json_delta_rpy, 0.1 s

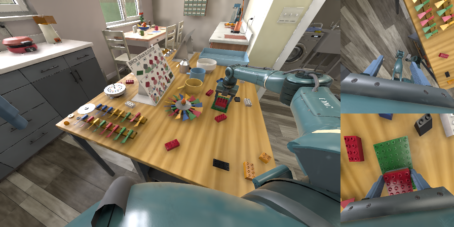R 554 -548 840, 11 -13 -99, -76 -65 0, 71. L 357 247 1120, 1 2 -100, 10 -100 -2, 73. Base. Head -20 44. Camera 107 -29 1295, 68 -25 -69, -34 -94 0

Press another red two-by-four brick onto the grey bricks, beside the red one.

{"right": {"grip": 0.67}}
